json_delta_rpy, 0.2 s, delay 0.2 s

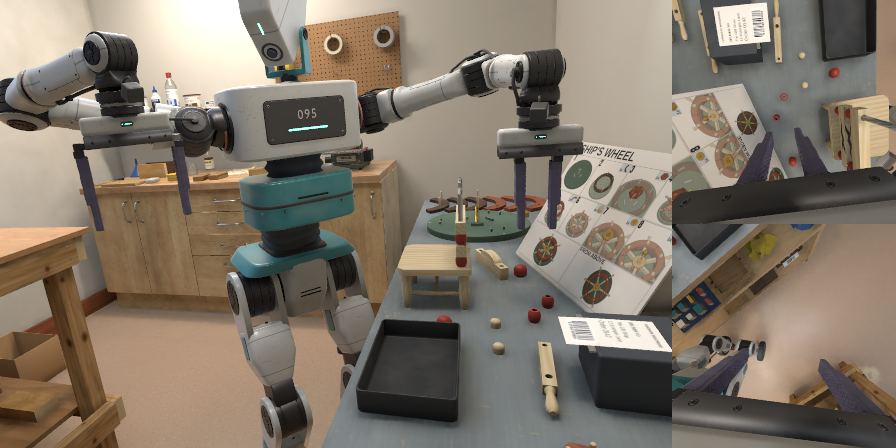R 284 -389 246, 0 0 -100, 0 -100 0, 128. L 586 222 164, 1 0 -100, -70 -72 0, 39. Base. Camera 1086 -444 392, -86 45 -25, 48 87 -9

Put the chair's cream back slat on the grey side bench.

{"left": {"position": {"x": -27.4, "y": -16.4, "z": 38.7}}}
